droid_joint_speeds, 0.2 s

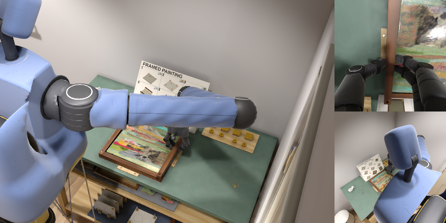R joints 84 62 -119 114 -59 -15 47, 571 -414 60, -1 2 -100, -1 100 2, 18, tips 0 -21 176, 15 19 177, -15 19 177. Torso joints 929. Base. Camera -646 -861 1571, 66 28 -70, 43 -90 5

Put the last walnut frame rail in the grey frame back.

[0.00, 0.01, 0.00, -0.02, 0.01, 0.01, -0.03, 0.98, 0.000, 0.000, 0.000, 0.000, 0.000, 0.000, 0.000, 0.000, 0.000, 0.000, 0.000, 0.000, 0.00]
